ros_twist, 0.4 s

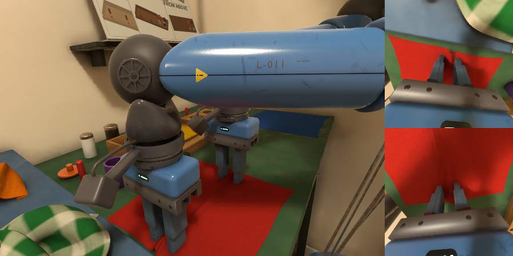R 346 193 13, 0 0 -100, 100 0 0, 26. L 347 382 13, 0 0 -100, 100 1 0, 25. Base. Camera 170 531 249, 59 -74 -33, -79 -61 -6

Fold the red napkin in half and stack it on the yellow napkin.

right_twist: {linear: {x: 0.001, y: 0.001, z: 0.000}, angular: {x: 0.00, y: 0.00, z: 0.00}}
right_gripper: {position: 0.018}
left_twist: {linear: {x: -0.001, y: -0.001, z: 0.000}, angular: {x: 0.01, y: 0.00, z: 0.00}}
left_gripper: {position: 0.019}
cmd_vel: {linear: {x: 0.000, y: 0.000}, angular: {z: 0.000}}
